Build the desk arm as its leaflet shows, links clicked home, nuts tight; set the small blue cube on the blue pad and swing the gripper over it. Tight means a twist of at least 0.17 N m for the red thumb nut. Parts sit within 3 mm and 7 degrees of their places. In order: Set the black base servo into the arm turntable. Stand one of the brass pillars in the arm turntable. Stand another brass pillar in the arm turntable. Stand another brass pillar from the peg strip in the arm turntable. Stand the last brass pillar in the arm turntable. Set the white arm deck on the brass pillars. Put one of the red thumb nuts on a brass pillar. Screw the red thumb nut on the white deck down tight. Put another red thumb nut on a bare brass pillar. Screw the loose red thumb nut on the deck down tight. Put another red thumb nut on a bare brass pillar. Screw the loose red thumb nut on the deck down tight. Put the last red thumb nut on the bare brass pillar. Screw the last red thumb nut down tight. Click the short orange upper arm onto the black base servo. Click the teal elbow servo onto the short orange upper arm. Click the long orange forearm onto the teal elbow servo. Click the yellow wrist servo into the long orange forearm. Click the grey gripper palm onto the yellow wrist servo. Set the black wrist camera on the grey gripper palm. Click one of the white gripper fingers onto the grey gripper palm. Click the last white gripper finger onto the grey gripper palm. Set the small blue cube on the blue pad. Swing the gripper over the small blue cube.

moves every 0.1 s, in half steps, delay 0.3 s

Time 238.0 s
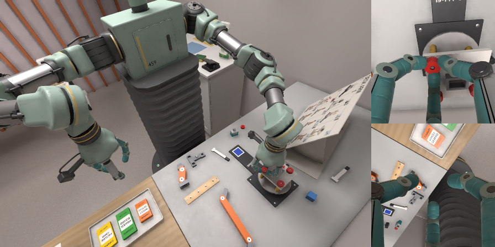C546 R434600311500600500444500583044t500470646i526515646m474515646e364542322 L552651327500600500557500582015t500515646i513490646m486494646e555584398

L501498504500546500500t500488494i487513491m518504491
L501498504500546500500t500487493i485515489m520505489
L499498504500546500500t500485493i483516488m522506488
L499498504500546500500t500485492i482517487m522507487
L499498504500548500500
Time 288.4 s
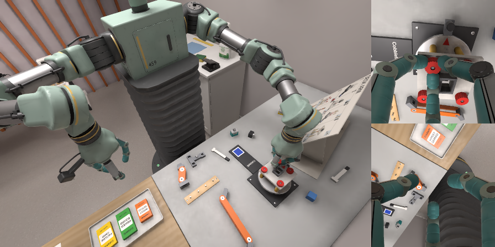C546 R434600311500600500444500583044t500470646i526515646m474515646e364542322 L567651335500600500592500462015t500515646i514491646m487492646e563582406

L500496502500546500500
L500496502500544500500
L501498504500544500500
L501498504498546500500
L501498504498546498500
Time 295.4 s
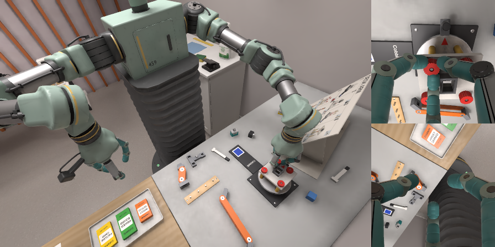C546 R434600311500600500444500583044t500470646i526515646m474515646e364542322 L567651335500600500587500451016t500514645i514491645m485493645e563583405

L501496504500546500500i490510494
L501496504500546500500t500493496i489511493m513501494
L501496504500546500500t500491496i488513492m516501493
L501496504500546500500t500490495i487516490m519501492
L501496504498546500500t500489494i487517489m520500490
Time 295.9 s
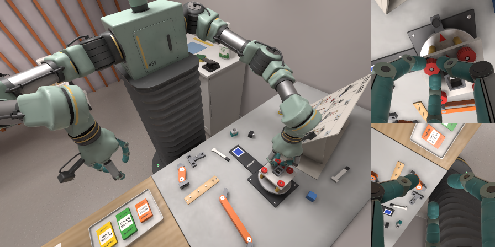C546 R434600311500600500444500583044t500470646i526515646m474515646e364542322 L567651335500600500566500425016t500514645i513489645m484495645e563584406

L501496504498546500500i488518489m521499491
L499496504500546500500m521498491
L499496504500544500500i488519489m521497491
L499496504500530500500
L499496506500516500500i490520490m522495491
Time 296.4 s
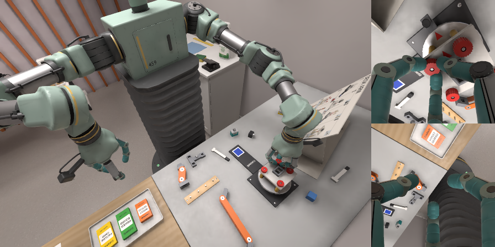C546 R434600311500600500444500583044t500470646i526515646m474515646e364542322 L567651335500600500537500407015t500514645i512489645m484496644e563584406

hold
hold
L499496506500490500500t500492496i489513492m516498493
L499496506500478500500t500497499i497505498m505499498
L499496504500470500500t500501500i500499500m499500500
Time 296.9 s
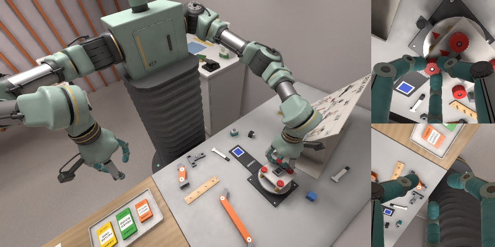C546 R434600311500600500444500583044t500470646i526515646m474515646e364542322 L567651335500600500525500403015t500514645i513489645m484496644e562584406

L499496504500462500500t500502500i502499500m498499500
L499496504500436500500e497492492
L499496504498406500500m500499500
L501496504498384500500m501500500
L501496504500384500500t500503501i501503501m502495502
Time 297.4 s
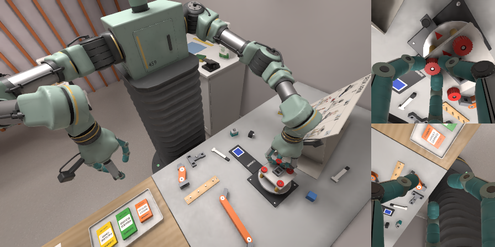C546 R434600311500600500444500583044t500470646i526515646m474515646e364542322 L567651335500600500548500412020t500517645i515488645m482496644e562584406

L501496504500416502500i504501501m503496502
Lm503498501
Lm504501501
L501498504500498500500i501500500m500499500
Lt500494498i492504497m507504496
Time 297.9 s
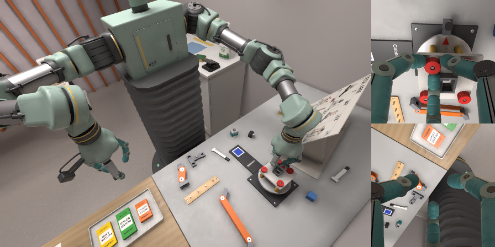C546 R434600311500600500444500583044t500470646i526515646m474515646e364542322 L567651335500600500593500463023t500520646i518489646m484491646e563583406

Lt500488495i485509493m515508491
Lt500485493i481511490m520511488
Lt500490496i486508493m516509491
Lt500489495i485509492m517510490
L501496504500502500500t500489494i484509491m518510489
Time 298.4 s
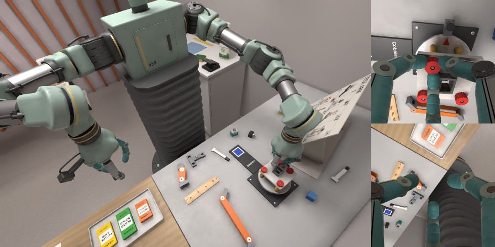C546 R434600311500600500444500583044t500470646i526515646m474515646e364542322 L567651335500600500593500464016t500516645i514491645m486493645e563583405

L501498504500510500500
L501498504500522500500
L501496504500530500500
L501496504500532500500
L501496504500532500500i486511491
L501496504498532500500
L500496502498532498500
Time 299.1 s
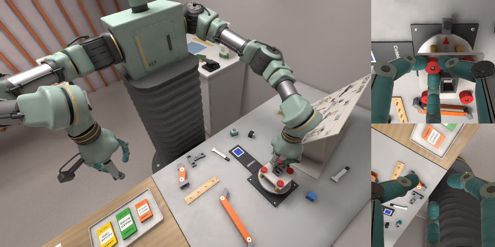C546 R434600311500600500444500583044t500470646i526515646m474515646e364542322 L567651335500600500587500451016t500516645i513490645m486493645e563583405

L500496502498534498500i488513491m520507489
L500496502500534500500
L500496502500532500500i489515491m522505488
L498496502500522500500
Li490516491m523503488
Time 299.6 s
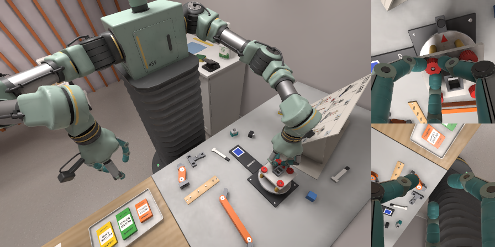C546 R434600311500600500444500583044t500470646i526515646m474515646e364542322 L567651335500600500572500431016t500516645i512489644m484496646e563584406

hold
Li489517491m522502489
hold
L501496504500502500500i488517490m521501490
L503496504500510500500
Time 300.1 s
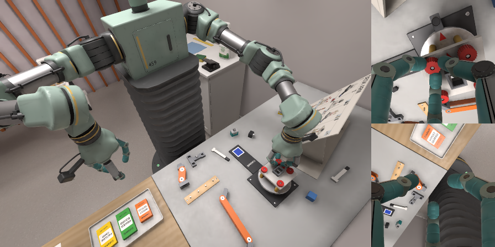C546 R434600311500600500444500583044t500470646i526515646m474515646e364542322 L567651335500600500566500424016t500516645i514489645m486496645e563584406

L501496504500518500500
L501496504500524500500i488517490m521500490
L501496504500524500500
L501496506500518500500t499489495i488518490m522498490
hold
L503496506
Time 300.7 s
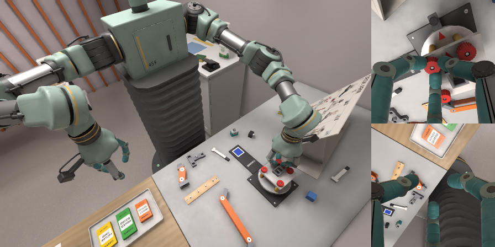C546 R434600311500600500444500583044t500470646i526515646m474515646e364542322 L567651335500600500558500418015t500515644i514490645m486496645e562584405

hold
Lt499489495i488519490m522497490
L503496506500502500500
L503496506500510500500
L503496506500518500500i488519489m523496490
L501498506500524500500
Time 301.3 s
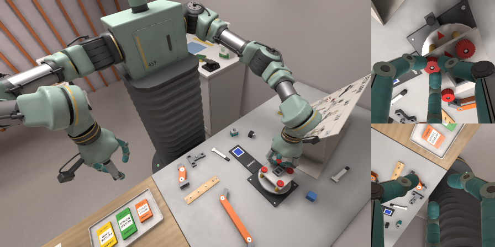C546 R434600311500600500444500583044t500470646i526515646m474515646e364542322 L567651335500600500553500415015t500515645i515491645m487496645e562584406

L501498506500526500500e497494494
L501496506500520500500
L503496506
Lt499490495i489520489
hold
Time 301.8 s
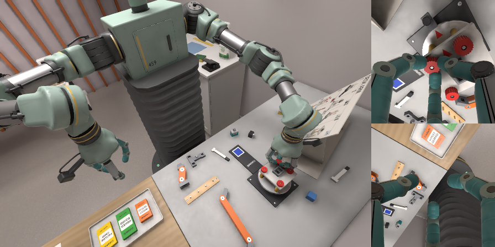C546 R434600311500600500444500583044t500470646i526515646m474515646e364542322 L567651335500600500541500409015t500515645i515490645m487496645e563584405

hold
L503498506500490498500t500495497i492508495m511500495
L503498506500478498500t500499500i499500500m501500500
L503498506500470500500t500502500i501500500m499499500
L503496506500468500500t500503500i503499500m498498500
L501496504500474500500
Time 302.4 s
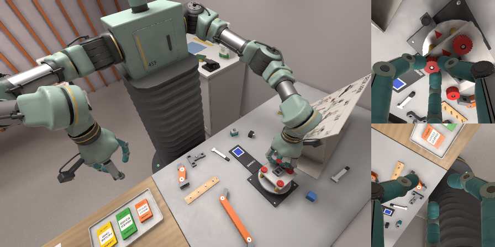C546 R434600311500600500444500583044t500470646i526515646m474515646e364542322 L567651335500600500544500410016t500515645i514489645m485496645e563583405

L501494504500480500500
Li499501500m501499499
Li499501500m502499499
hold
hold
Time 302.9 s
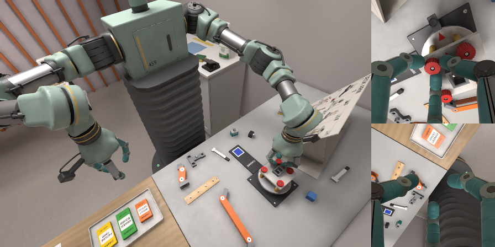C546 R434600311500600500444500583044t500470646i526515646m474515646e364542322 L567650335500600500560500420022t500518645i517489645m483494646e563583405

R508512513500494500500t500495500i504502500m496502500 L499474504m502500500
R518530523500486500500 L500450510500502500500
R533554537500474500500 L502424536498512500500m502501500
R541572550500466500500 L506414568500524500500t500501501i501500501m498498501
R551588560500458500500 L509410602500538500500t500502501i502500501m497496501
R556600567500454500500 L512412626500548500500t500503501i502500501
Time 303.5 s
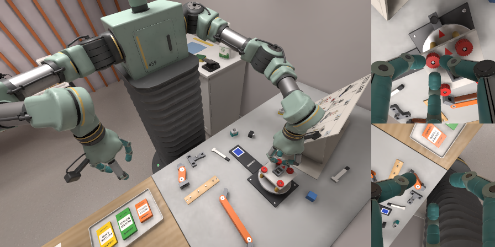C546 R436605313500600500438500579052t500465646i529517646m471517646e366544321 L567644336500600500559500419020t500518645i516489645m485494645e566580407

R561606569500452500500 L512414638500552500500m498497501
R561608569500452500500 L510416642502554502500
R561608569500450498500 L510418640502554502500i501500500
R559608569500450498500 L510416640502554502500
R559608569500450498500e599566485 L510418640502552502500
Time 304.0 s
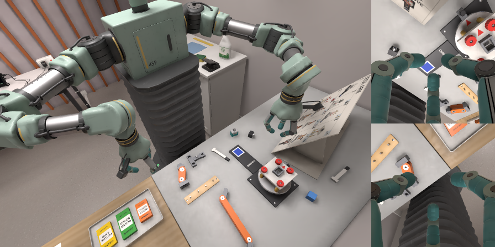C546 R448627327499600500416499554053t500465646i530517646m470517646e381554314 L569625361501600499529498404026t500521646i518489646m482490647e582571431

R556606567500452498500e602566493 L510416638502552502500
R553598562500456498500 L510422630502550502500
R546584555500460498500 L508428616502546500500
R536566543500470500500 L506444592502536500500
R524546530500478500500 L501458567502526500500
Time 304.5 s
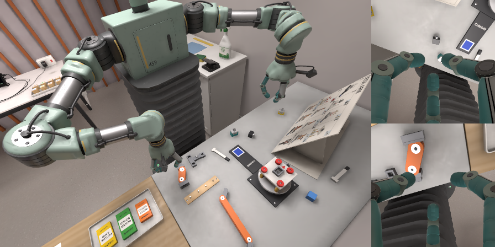C546 R461650341500600500402500520053t500465646i530517646m470517646e402568311 L571608391500600499490499400027t500521646i519489646m482490647e589561459

R513526516500488500500 L501476538502516502500
R503510508500494498500
L497494505
hold
R498498500
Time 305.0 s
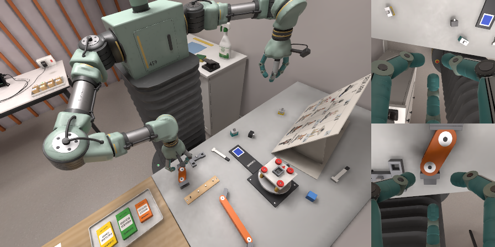C546 R466660348499600500400499504053t500465646i530517646m470517646e411575313 L572600405500600499472500404027t500521646i519489646m482490647e589556471

hold
hold
hold
L496498499
hold
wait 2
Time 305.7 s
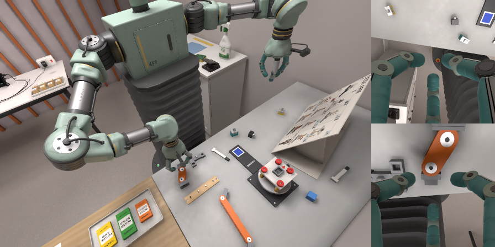C546 R466661348500600500400500504053t500465646i530517646m470517646e411575313 L572600405500600500472500404027t500521646i519489646m482490647e589556471

R497516505
R497534509500502500500
R498550511
R499552508
R499550504
R498544502t500504500i497498500m503498500
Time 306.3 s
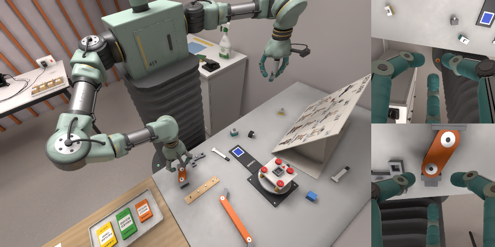C546 R466664348500600500400500504053t500465646i530517646m470517646e412579314 L572600404500600500472500404027t500521646i519489646m482490647e589556471

R496528501i496498500m504498500
Rt500504500
Rt500504500i496498500m504498500
Rt500504500i497498500m503498500
Rt500504500i497498500m503498500
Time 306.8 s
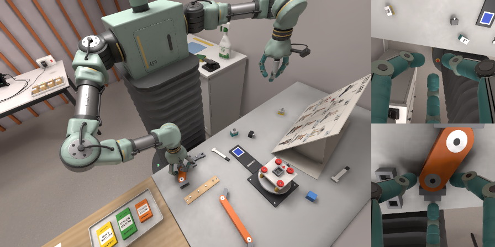C546 R467674349500600500400500505047t500469646i527516646m473516646e412585316 L572600404500600500472500404027t500521646i519489646m482490647e589556471

Rt500504500i497498500m503498500
Rt500504500i496498500m503498500
Rt500499500i501500500m503498500
Ri501500500m504498500
Rt500501500i499499500m501500500
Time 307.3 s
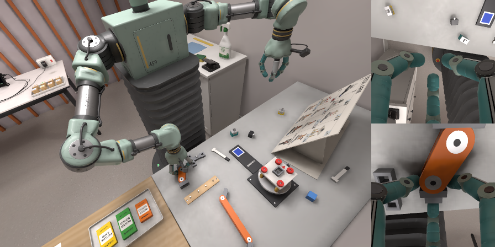C546 R466674349500600500400500505037t500474646i523514646m477513646e412585316 L572600404500600500472500404027t500521646i519489646m482490647e589556471

Rt500510497i488493496m509495496
Rt500517494i480489491m517490491
Rt500516493i480489490m518489490
Ri481488490
Ri481488490m519489490
Rt500515494i480488490
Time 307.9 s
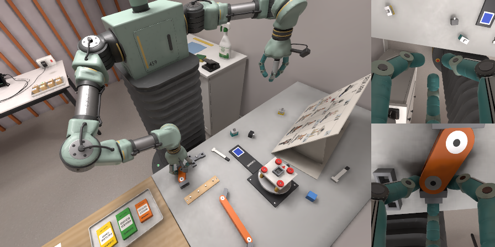C546 R466674349500600500400500505032t500476646i521513646m481512646e412585316 L572600404500600500472500404027t500521646i519489646m482490647e589556471

Rt500516493i480488489m519489489
Ri479487489m520488489
Rt500517493
Rt500517492i478487488m521488488
hold
R500498500t500518492i477486487
Rm522487487
Ri476486487
Rt500519491i476485486m523487486
Ri475485486
Rt500520491i475485485m524486486
hold
R498486502 L492500491498498502500t500509500i508495500m492495500
R498468502 L485508472499494508500t500512500i511494500m489493500
R506448499499494496500 L472518446499490516500
R519436493500484488500 L460530422498486525500i505497500
R542438483498464476500 L450538399497482531500m498499500
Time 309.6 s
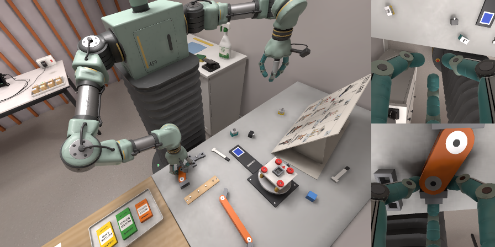C546 R467673349500600500400500505032t500476646i521513646m481512645e412584315 L572600404499600499472499404035t500526646i522487646m478487647e589557470

R569452474497442462500 L443544384498480537500
R588464469493426450500e483474493 L440548374499478539500
R599472463489418445500 L439550372499478541500
R601474462480416441500 L439552370499478541500
R603476462473418440500 L439550372501480540500
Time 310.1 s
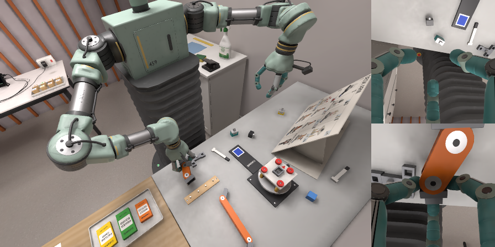C546 R476662346515599501403515481032t500476646i521513646m481512645e410576313 L563608384478598497485494401051t500533646i529483646m471483647e588565451

R601476464467424439500 L437552373503480542500
R595478465464432441500 L437550373503480542500
R582480472465442447500 L440550376505480540500
R565484479471454458500 L446546388504482536500
R542490487479470471500 L453538407503486530500
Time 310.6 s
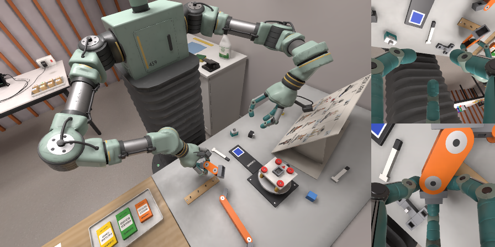C546 R499656338553584507445541428032t500476646i521513646m481512645e408576313 L549620355450586494502494400051t500533646i529483646m471483647e579578427

R521494494 L464528431502490524500
L476516457500492514500
L488506480501496506500
hold
hold
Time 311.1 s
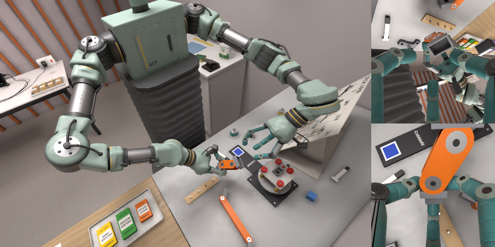C546 R511654334570570511476537410031t500476646i521513646m481512645e410578314 L539628333431572490514500401051t500533646i529483646m471483647e565584408

hold
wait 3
R501498504 L501496504
hold
hold
hold
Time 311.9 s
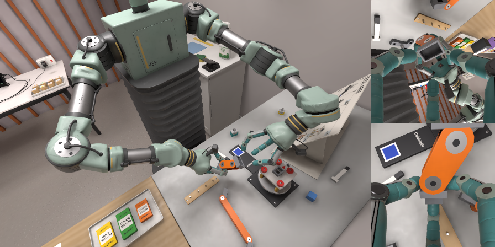C546 R511654334570570510476537410031t500476646i521513646m481512645e410578314 L538629331430571489515500401051t500533646i529483646m471483647e564584407

hold
L486512502498500500500
L472526501
L461538499498500502500
L459538495
L461536497
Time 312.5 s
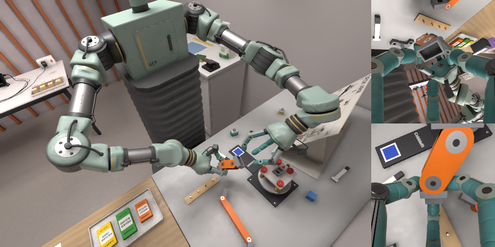C546 R512654334570570510476537410031t500476646i521513646m481512645e410579314 L538630331430571489515500401051t500533646i529483646m471483647e563586407

L465530498t500497500i497502500m504502500
L476518500t500496500i496502500m505503500
hold
Lt500496500i496502500m505503500
L499498504t500496500i496502500m505503500
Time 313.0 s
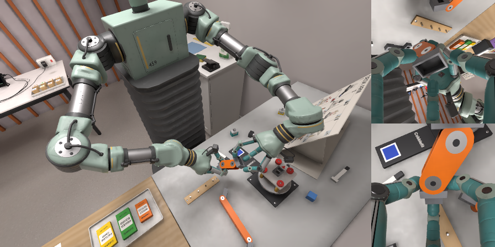C546 R512654334570570510476537410031t500476646i521513646m481512645e410579314 L530638330429570489515499401048t500532646i528484646m472484647e559591407

Lt500496501m505503500
Lt500496501i496502501m505503500
Lt500496500i496502500m505503500
Lt500494500i496503500m501500500
Lt500493497i491505496m509506495
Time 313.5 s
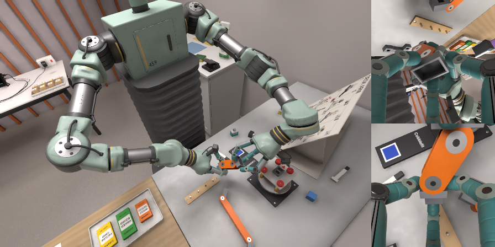C546 R512654334570570510476537410031t500476646i521513646m481512645e410579314 L529639330430570489515499401034t500526647i523487646m479488647e559592407

Rt499520490i474485485 Lt500486493i482510490m519511489
Lt500484492i479512488m523513487
Lt500488495i483509492m518510491
Lm518509491
hold
Li483508492
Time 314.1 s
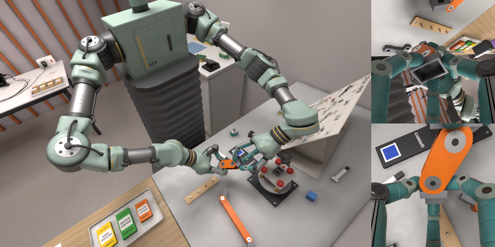C546 R512654334570570510476537410032t500476646i522513646m481512646e410579314 L529639330430570489515499401028t500522646i520489646m482490646e559592407

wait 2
Rt500511496i486492494m512493495
Rt500499500i499500500m501500500
Rt500498500i501501500m499501500
Rt500498500i502501500m498501500
Rt500497500i502502500m497501500
Rt500494500i505503500m494503500
Ri504502500m494503500
hold
Rm497501500
Rt500499500i501500500
R490488502 L500494502508490499500i482507491m518508491
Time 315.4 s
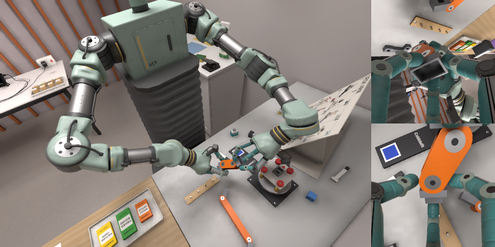C546 R512654334570570510476537410047t500468646i527516647m474516646e410579314 L529639330430570489515499401028t500522646i520489646m482490646e559592407

R476474500 L504492501520474499500
R455454496502502502500e467452487 L510486500538454497500e514474500
R434438491505508507500 L514482500554436497500
R414426484513520518500 L518476497564424497500
R397420477524534530500 L518478497568416496500t500487494i480509490m521509489
R385416471531544539500e440376496 L520478497569414498500t500485493i478510488m523510487
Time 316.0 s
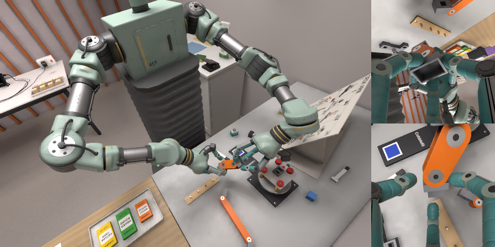C546 R507649333570571510476537411050t500467646i528516647m472516646e404572312 L530638330432572487532513406028t500521646i520488646m482490646e562588408

R381414468532550543500 L520478497569412498500t500484492i476511486m525512485
R381412468530554546500 L520476497567412499500
R379414470528558546500 L520478497564410497500i475511486
R379414470524560547500 L520478497562408497500e503448481
R379414470520562545500 L520478497560406496500e501446480
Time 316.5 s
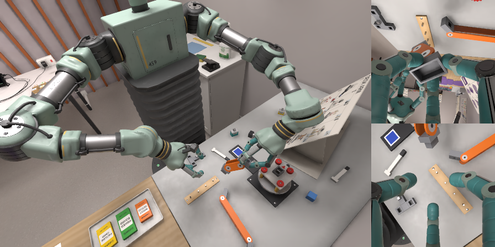C546 R484632326554584506443542429050t500467646i529516647m472516646e388549312 L535634328442580487577549459027t500521645i520488646m482489646e566579407

R381412468516562544500e442446530 L520478497558404496500e499444480
R381412468512564545500 L520478497556404494500
R385416469509562541500 L520478497552402495500
R396424471504558538500e464470525 L520478497550402495500t500485493m526511485
R413436476503550532500e475480519 L520478497548400496500
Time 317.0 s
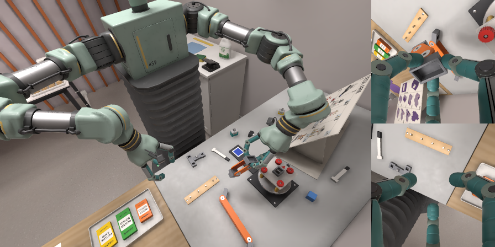C546 R457615319526596502408526469050t500467646i529516647m472516646e373535319 L539630327453587488578548540027t500520645i520488646m482490646e567567404

R434450483502538526500 L520478497546398494500
R458466489501524518500 L520478497542396495500
R477482494500512510500 L520478499539396493500e484450478
R492492499 L520478499537396494500
R498496502 L520476497535396492500e478464479
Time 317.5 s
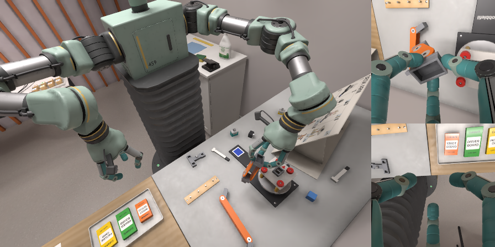C546 R436601313503600500400503507050t500467646i529516647m472516646e366530324 L544627325464593490526520595027t500520645i520488646m482489646e566556401

L520478497531394493500
L520480497529392491500e481480485
L520478499527392491500e481478485
L520478499523392492500e483482485
L520478499521392490500e480484481
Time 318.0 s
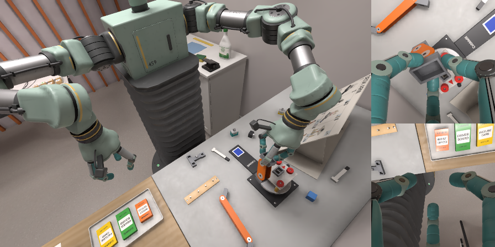C546 R434600312500600500400500510050t500467646i529516647m472516646e365530324 L549623324476597492451494587027t500520645i520488646m482489646e563547398

L520478497518390489500e482490487
L520480497516390489500e479492481
L518480497514390489500e477492482
L520488499512392488500t500486494i475510486m527511485e472490476
L520498497512394488500e465500474
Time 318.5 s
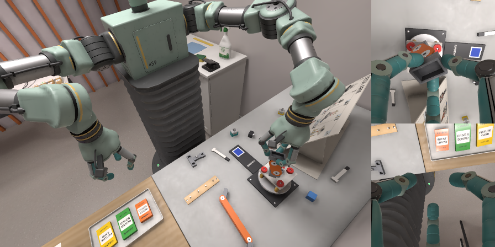C546 R435600312500600500400500510050t500467646i529516647m472516646e366529324 L553619323488599494403490522027t500520645i520488646m482489646e560543395

L516516499508414490500e473522472
L508532501505446493500
L503536504
Lt500488495i477508488m524509487
Lt500492497i481506491m521507490
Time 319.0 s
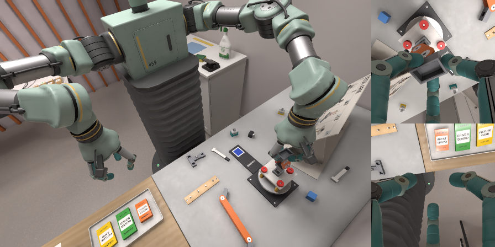C546 R434600312500600500400500510050t500467646i529516647m472516646e366529324 L558619322499600499414499449027t500520645i520488646m482489646e555543391

L501498504500500500500m521507489
hold
hold
hold
L499500504502502500500
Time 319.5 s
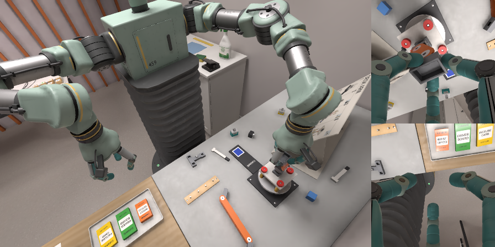C546 R435600312500600500400500510050t500467646i529516647m472516646e366529324 L558623322500600499417500444028t500521646i520488646m482489646e555545391

L497504507504502499500
L497510507
L497514505
L499518504
L499518504
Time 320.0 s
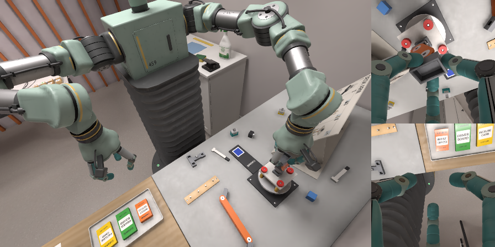C546 R435600312500600500400500510050t500467646i529516647m472516646e366529324 L558624322500600501417501445028t500521646i520488646m482489646e554546390

L501518504
L501516504
L501510504
L499504504
Li479507489m523508488
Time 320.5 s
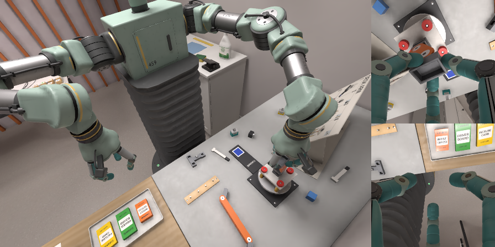C546 R435600312500600500400500510050t500467646i529516647m472516646e366529324 L558628322500600502416501445028t500521646i520488646m482489646e553549389

Lt500489496i477508488m525509487
Lt500487494i474510486m527510484
L501502506t500483491i470513481m532513479
L503508508t500474485i462518471m540518468
L506516509i461519469m540519467
L506522509i461519469
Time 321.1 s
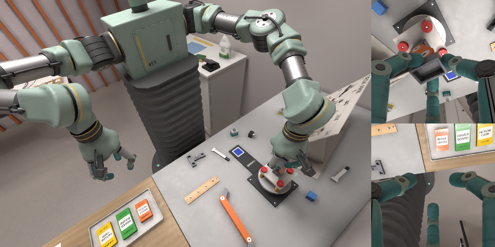C546 R434600312500600500400500510050t500467646i529516647m472516646e366529324 L557629322500600501416501445027t500520645i520488646m482489646e553550389

L508526511m540519467
Li461518470m540518468
L508522509t500472483i464521473m536521471
L505510507
L501496506
